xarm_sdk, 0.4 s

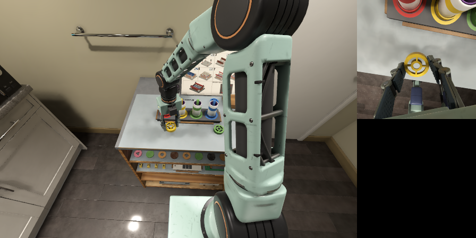R 441 184 98, 0 0 -100, 40 -92 0, 55. Base. Camera -3 136 685, 64 1 -77, 2 -100 0
arm.set_servo_cartesian([440.9, 183.6, 98.2, -179.9, -0.1, 23.7])
arm.set_gripper_position(340)
base.move(0.0, 0.0, 0.0)

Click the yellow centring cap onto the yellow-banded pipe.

arm.set_servo_cartesian([505.9, 158.6, 164.2, -179.9, -0.1, 24.6])
arm.set_gripper_position(279)
base.move(0.0, 0.1, 0.0)
